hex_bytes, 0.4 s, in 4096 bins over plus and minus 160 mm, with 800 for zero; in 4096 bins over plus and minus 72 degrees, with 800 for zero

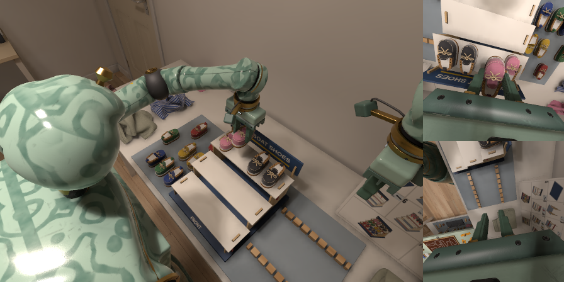R 289 389 214, 0 100 0, 75 0 66, 23. L 86 533 485, 0 100 0, -67 0 75, 39. Base. Camera 799, -2 76 65, 100 2 0

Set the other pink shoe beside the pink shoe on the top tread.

800800800800800800CA27FE7FCA83800800800B19800800800
